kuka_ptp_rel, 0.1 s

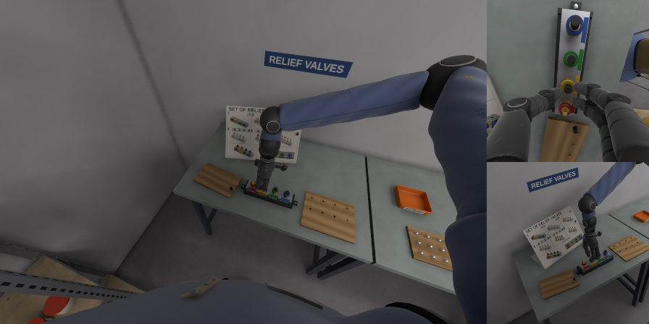R joints 91 24 -113 115 -69 -9 10, 614 -33 99, 1 0 -100, -98 19 -1, 19, tips 0 -22 177, 15 19 178, -15 19 178. Torso joints 861. Base. Camera 135 4 822, 63 8 -77, 12 -99 0

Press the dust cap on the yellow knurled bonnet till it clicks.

PTP_REL {A1 0.31, A2 0.05, A3 0.28, A4 0.38, A5 -0.31, A6 0.28, A7 0.35}
GRIP(18.8)
